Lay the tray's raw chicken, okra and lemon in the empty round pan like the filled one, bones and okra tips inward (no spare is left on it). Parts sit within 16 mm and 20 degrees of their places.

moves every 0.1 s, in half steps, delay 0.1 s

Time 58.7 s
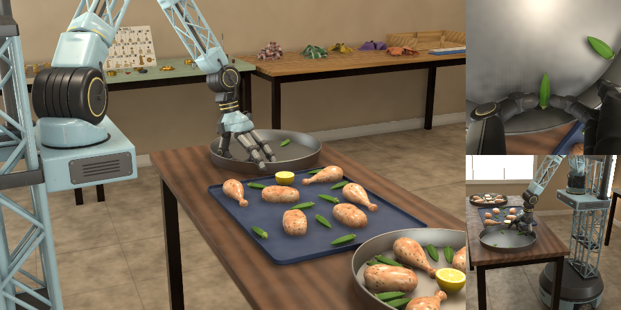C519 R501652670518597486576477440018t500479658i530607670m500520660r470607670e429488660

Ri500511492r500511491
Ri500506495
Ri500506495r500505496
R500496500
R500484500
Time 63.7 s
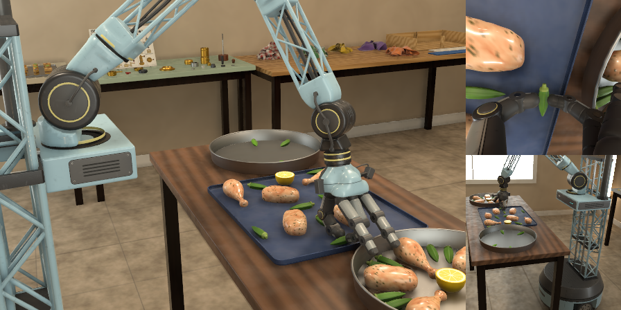C519 R557653539509598484548481414012t500481658i530625657m500517660r470624657e495490585

Rt500500499i500493506m500496498r500493506
Rt500501499i500492506m500497499r500492506
Rr500493505
Ri500495504r500494504
Ri500495503r500495503
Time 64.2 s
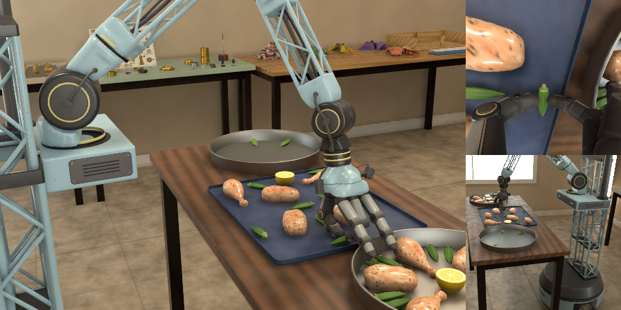C519 R557653538509598484548481414012t500481657i530617663m500516659r470617663e495490585

Ri500496503r500496503
hold
R500496502
R500492502
R498482500
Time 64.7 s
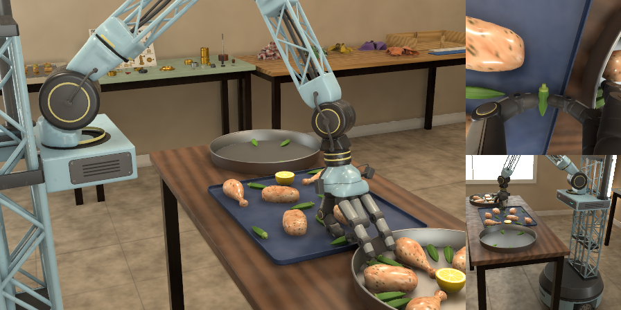C519 R557653538509598484548481414012t500481657i530611667m500516660r470614665e495490585

R498470502500498500500
R496446512500494498500
R493430528500490498500
R483434558500484500500
R476454587498478502500
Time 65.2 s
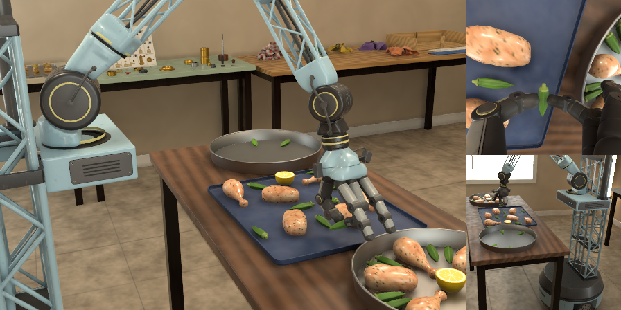C519 R557642541511598484551481416012t500481657i530611667m500516660r470611667e487482587

R474476603498476502500
R473490607500476500500
R471498609500476500500
R471502609500476500500
R471502611500476500500
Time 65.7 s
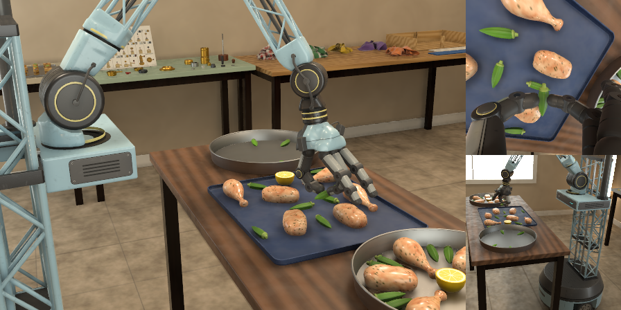C519 R550635564514598486566480428012t500481657i530611667m500516660r470611667e475474599

R471500609500476500500i500499500
R471500609500476500500
R471500609500476502500
R473500609500476500500m500498499
R473500609502476500500
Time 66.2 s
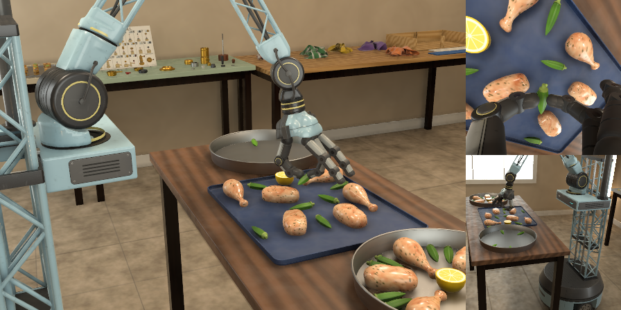C519 R541635597517598489582480446011t500481657i530610668m500515659r470611667e465472611

R471500609502476500500
R471500609500478500500
R471500609500476500500
R471500609500476500500t500502500
R473498607502476500500
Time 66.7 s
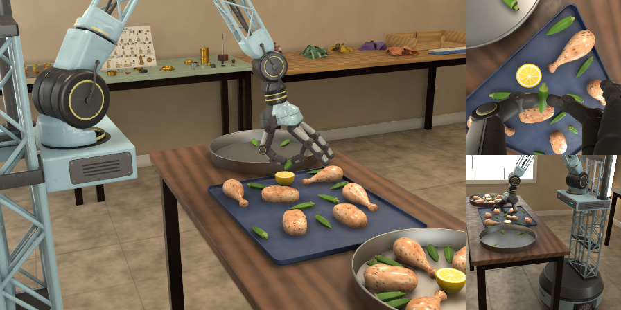C519 R533635626519598492592479466011t500481657i530610667m500515659r470611667e456472623

R473500609502476500500
R471500609500476500500
R471500609500476500500
R471500609502476500500
R473500607502476498500
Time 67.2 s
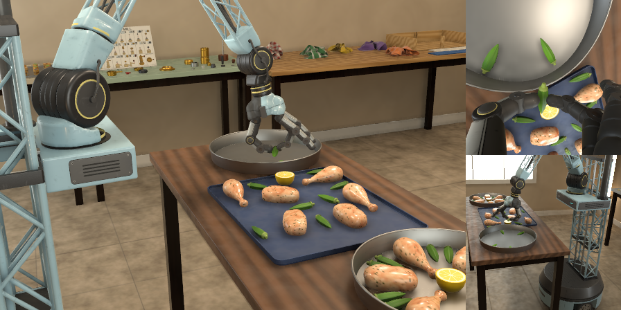C519 R525635656521598497597479487011t500481658i530610667m500515659r470611667e448473633

R473500609500476498500
R471498611500476500500
R473500609502476500500
R475500607502476500500
R471500607502476500500
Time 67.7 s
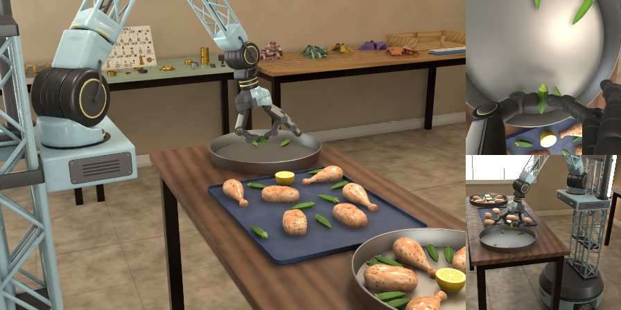C519 R518635685522598502597478509011t500481658i530610667m500515659r470611667e443478643

R471500609502476498500
R471502609502476498500
R473504607500476500500
R472512603500476500500e491534542
R476518595502476500500
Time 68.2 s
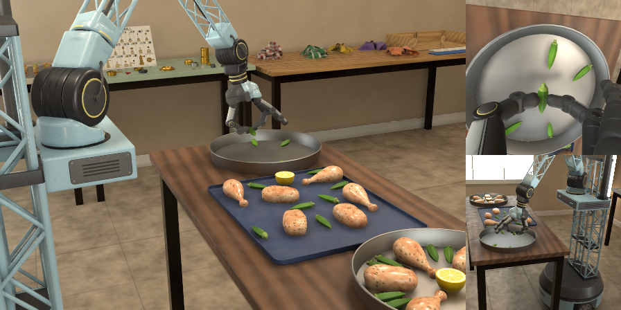C519 R510636714521597506593478530011t500481658i530610667m500515659r470611667e439484653

R480526573502476500500
R489528544502478498500
R496518520
R498504506502496500500
hold
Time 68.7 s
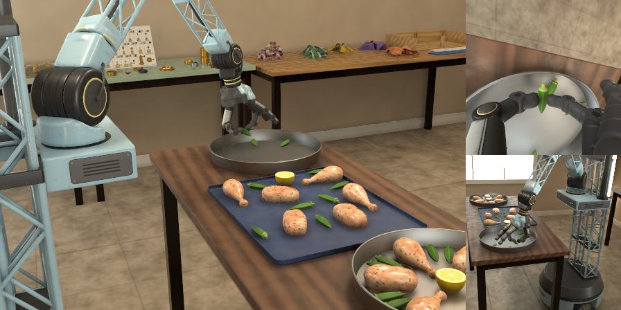C519 R505642731520597510585477547011t500481658i530610667m500515659r470611667e440492660

hold
R502518500502498500500
R502536500502496500500
R504546498
R504540498500498500500t500502499m500498500
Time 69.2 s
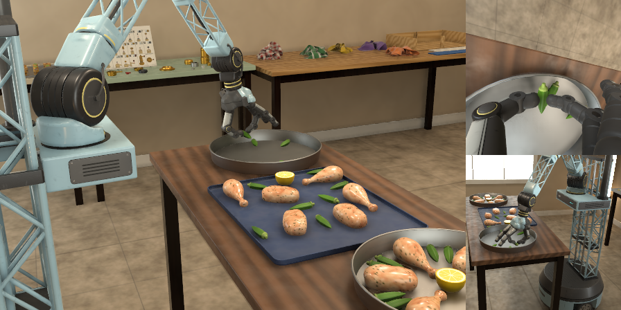C519 R505645731520597512584477549011t500481658i530610667m500515659r470611667e442494661

R500528498t500501500m500499500
R500518498t500499500m500501500
hold
Rt500498500
R500500500t500498500i500501499m500502500r500501499
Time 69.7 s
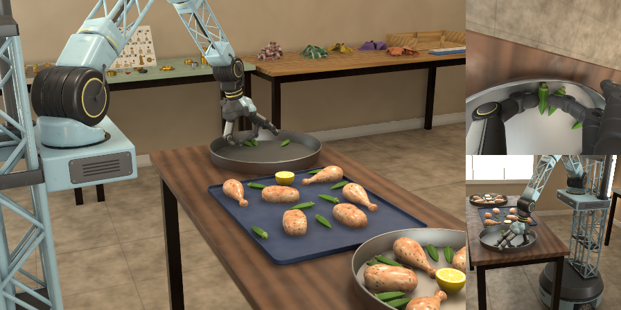C519 R506652731520597512584477549012t500481658i530610667m500516660r470611667e444498663

Rt500496500i500507495m500504500r500507495
Ri500509494m500504500r500510492
Ri500508494r500510492
Ri500507495m500502500r500508494
Ri500506495
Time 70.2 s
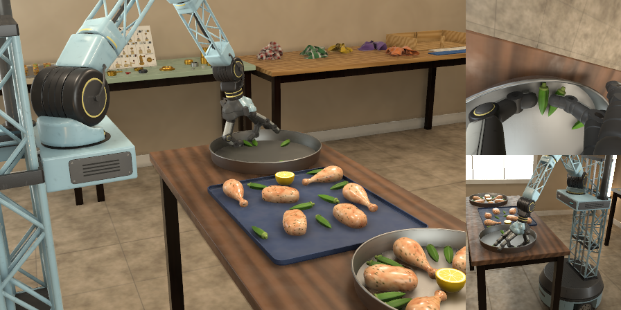C519 R506652731520597512584477549019t500478658i530617663m500520660r470618662e444498663

hold
Ri500503498r500500499
R500496500i500502499
R500484500r500501499
R500466496500498500500
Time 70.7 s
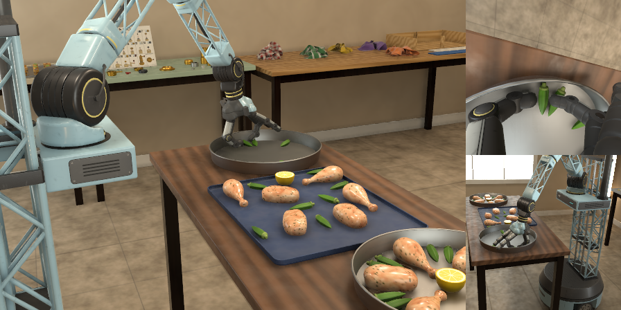C519 R506652731520597512584477549021t500477658i530625657m500521660r470623658e444498663

R504444486500494500500
R507432470498488500500
R515438442498480500500
R522454415500476502500
R528476397500474502500
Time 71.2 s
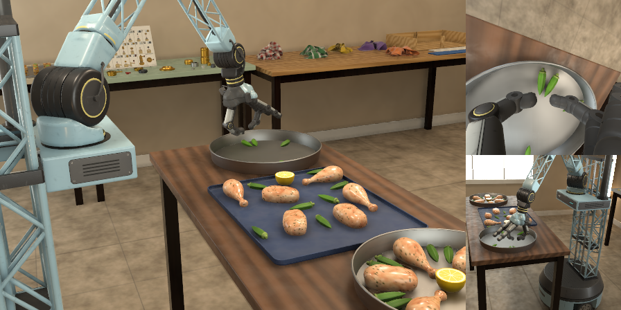C519 R507639724519597513579477557021t500477658i530625657m500521660r470625657e445487653

R527490393498474502500
R525500395498474502500
R527500397500474502500e540476427
R527500393500474502500e528478435
R525498393498474500500e525480439
